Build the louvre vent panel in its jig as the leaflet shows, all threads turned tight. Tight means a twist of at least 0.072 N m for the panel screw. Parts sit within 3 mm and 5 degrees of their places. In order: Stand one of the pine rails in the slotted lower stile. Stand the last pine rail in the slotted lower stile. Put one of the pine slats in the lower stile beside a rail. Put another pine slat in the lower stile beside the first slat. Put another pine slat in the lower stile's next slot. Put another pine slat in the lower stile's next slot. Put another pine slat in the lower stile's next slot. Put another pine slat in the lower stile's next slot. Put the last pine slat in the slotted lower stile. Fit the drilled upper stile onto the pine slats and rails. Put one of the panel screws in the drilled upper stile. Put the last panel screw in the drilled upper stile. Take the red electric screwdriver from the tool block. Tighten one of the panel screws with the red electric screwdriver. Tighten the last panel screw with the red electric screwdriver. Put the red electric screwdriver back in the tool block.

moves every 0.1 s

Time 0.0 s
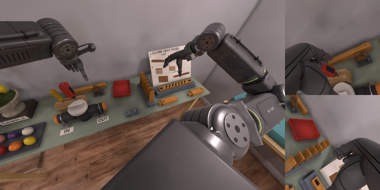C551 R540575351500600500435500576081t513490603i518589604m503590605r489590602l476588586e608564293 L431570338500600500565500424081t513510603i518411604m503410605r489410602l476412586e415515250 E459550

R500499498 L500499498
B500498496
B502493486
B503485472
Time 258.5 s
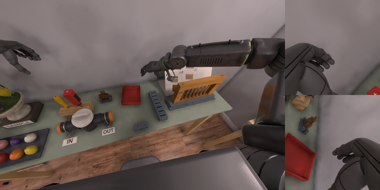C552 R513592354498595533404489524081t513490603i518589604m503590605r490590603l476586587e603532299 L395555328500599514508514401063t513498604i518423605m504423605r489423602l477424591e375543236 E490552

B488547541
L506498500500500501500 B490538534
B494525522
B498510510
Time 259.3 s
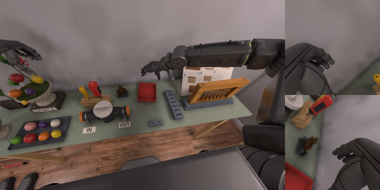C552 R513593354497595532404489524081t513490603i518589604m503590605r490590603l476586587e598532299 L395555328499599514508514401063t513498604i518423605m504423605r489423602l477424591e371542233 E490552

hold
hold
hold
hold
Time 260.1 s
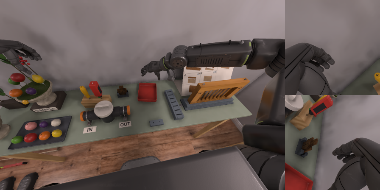C552 R514593354498595533404489524081t513490603i518589604m503590605r490590603l476586587e599532300 L395555328499599514508514401063t513498604i518423605m504423605r489423602l477424591e372542234 E490552

R481490494502498499500t500509501i500492501m500491500r500492500l500495502
R467484491503497498500t500509501i500489501m500488500r500489500l500496502
R454482488504496498500t500506500i500496500m500494500
R443482485505496498500i500497499m500496500r500497499l500498501e457482520
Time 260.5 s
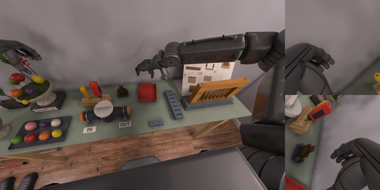C552 R503588352498594535403490521067t513500604i518579606m503579605r490579603l476582589e594529303 L395555329499599514508514401063t513498604i518423605m504423605r489423602l477424591e372542234 E490552

R436486483505495498500t500509500i500497500m500498500r500498500e448483522
R432491482506494497500t499500500i500498500r500499500e442486522
R430495482506494497500e438491521
R430498482506494497500e436495518
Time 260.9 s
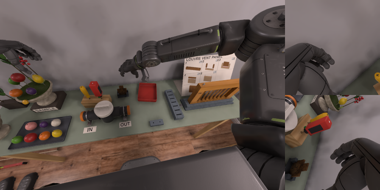C552 R482585347500591541401493515063t512502604i518577605m503578605r490578602l476580590e577524310 L395555328499599514508514401063t513498604i518423605m504423605r489423602l477424591e372542234 E490552

R430499482506494498500e434497514
R430500481506494498500
R430502481506494498500
R430506481506494498500
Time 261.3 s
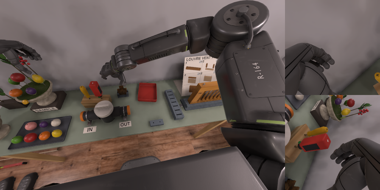C552 R459585342500589546400496508064t512501604i518577605m503577605r490578602l476580590e556523314 L395555328499599514508514401063t513498604i518423605m504423605r489423602l477424591e373542234 E490552

R432512482506494498500e431511499
R435522483506494498500
R439529484506494498500e437529496
R448535486505495498500e449544499
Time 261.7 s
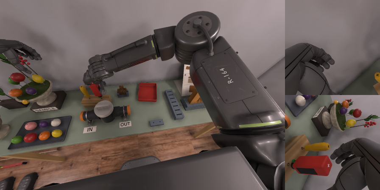C552 R439592337500586551400499502064t512501604i518577605m503577605r490578602l476580590e535528313 L395555328499599514508514401063t513498604i518423605m504423605r489423602l477424591e373542234 E490552

R457537488505496499500e460553500
R469534491503497499500e472552500
R479527494e480544499
R489517496502499500500e490529499
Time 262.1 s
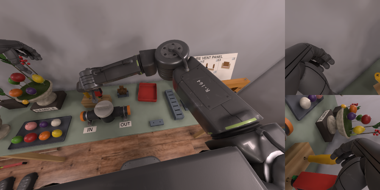C552 R428602335499584554400500499064t512501604i518577605m503577605r490578602l476580590e525543313 L396555328499599514508514401063t513498604i518423605m504423605r489423602l477424591e373542234 E490552

R495509498
hold
R501501499
hold
hold
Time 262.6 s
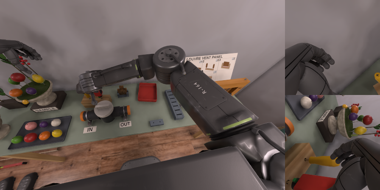C552 R427604335499584555400500498064t512501604i518577605m503577605r490578602l476580590e523547313 L396555328499599514508514401063t513498604i518423605m504423605r489423602l477424591e373542234 E490552

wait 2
R503499499
hold
R503499500
hold
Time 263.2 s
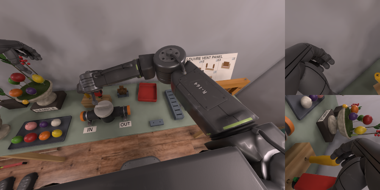C552 R428604335499584555400500498064t512501604i518577605m503577605r490578602l476580590e524547313 L396555328499599514508514401063t513498604i518423605m504423605r489423602l477424591e373542234 E490552

hold
hold
R501503505t500503500i500499500m500498500r500498500l500495502e500509500
R501507512t500505500i500496500m500495500r500496500e501519501 Le500500501
R501510518r500496500e501526501
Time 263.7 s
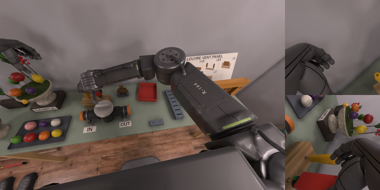C552 R428604337499584555400500498058t512504604i518575605m503574605r490575602l476576592e524548314 L396554329499599514508514401063t513498604i518423605m504423605r489423602l477424591e373542234 E490552

R501511521t501505500i500498500m500499500r500497500e500529500
R501513522t501518499i500492500m500496500e501529498
R501512521t501500500i500499500m500499500e500529497
R501512520t500496500e498527496
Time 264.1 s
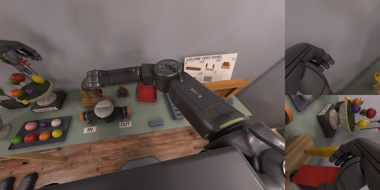C552 R427609344499584554400500498046t513513604i518571606m503572605r490573602l476575592e524558313 L396555328499599514508514401063t513498604i518423605m504423605r489423602l477424591e373543234 E490552

R501511518500500500500m500501500e497526495
R501508513e497517496
hold
hold
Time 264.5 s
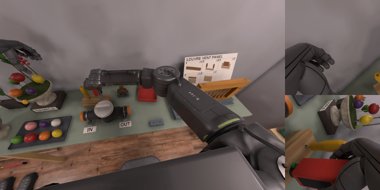C552 R427612348499584554400500498054t513506604i518573605m503572605r490573602l476575592e524563312 L396555328499599514508514401063t513498604i518423605m504423605r489423602l477424591e373542234 E490552

hold
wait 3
Rt500506500i500496500m500495500r500495500l500496500
R500499498500500501500
Ri500496500m500495500r500495500
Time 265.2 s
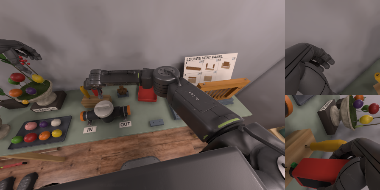C552 R427612348499584554400500498047t513510604i518570605m504569605r490570602l477571592e524563312 L396555328499599514508514401063t513498604i518423605m504423605r489423602l477424591e373542234 E490552

Rt500504500i500495500m500495500r500495500l500497500
Rt500504500i500495500m500495500r500495500l500496500
Rt500504500i500495500m500495500r500495500
Rt500499500i500495500m499500500r500495500l500497500
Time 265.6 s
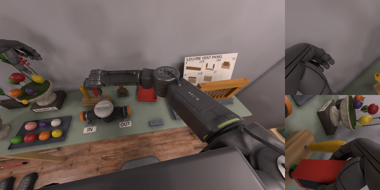C552 R427612348498584554400499498040t513512605i518565606m504564605r490565602l477567592e524564312 L396555328499599514508514401063t513498604i518423605m504423605r489423602l477424591e373542234 E490552

Ri500494500m500501500r500497500l500496500
Rt500510499i500496499m500498499l500494500
Rt502530492i500488497m501492498r500497499
Rt504545482i499480493m500487496r500494499
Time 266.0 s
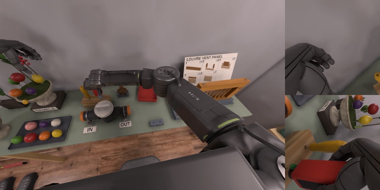C552 R427612348499584554400499498038t513513604i518563605m503563605r490563603l476562592e524564312 L396555328499599514508514401063t513498604i518423605m504423605r489423602l477424591e373542234 E490552

Rt505547479i499476492m500487496r500493498l501498500
Rt505546478i499474491m500485496l501497500
hold
hold
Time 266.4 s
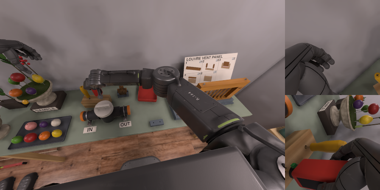C552 R427612348499584554400500498035t514515604i517563605m503563605r489562602l476562592e523564312 L396555328499599514508514401063t513498604i518423605m504423605r489423602l477424591e373542234 E490552

hold
Rt505545478
hold
Rt504545478
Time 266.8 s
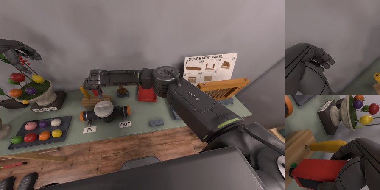C552 R427612348499584554400500498035t515515604i517563605m503562605r489562602l476562592e523563312 L396555328499599514508514401063t513498604i518423605m504423605r489423602l477424591e373542234 E490552

hold
Rt502545478
Rt502546478
hold
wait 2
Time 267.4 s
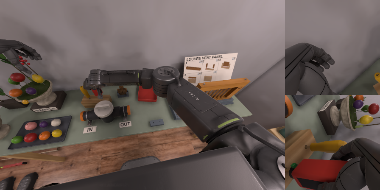C552 R427612348499584554400500498035t514515604i517563605m503562605r489562602l476562592e523563312 L396555328499599514508514401063t513498604i518423605m504423605r489423602l477424591e373542234 E490552

R501488499
R501476499
R501464500
R501455499
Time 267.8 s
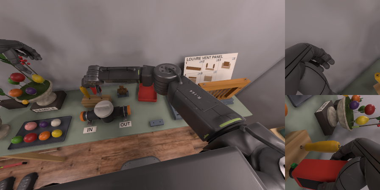C552 R427605348499584554400500498035t514515604i517563605m503562605r489562602l476562592e524561313 L396555328499599514508514401063t513498604i518423605m504423605r489423602l477424591e373542234 E490552

R501451499
R502450498500501501500
R509453498500502501500
R519456497500503501500e516477507
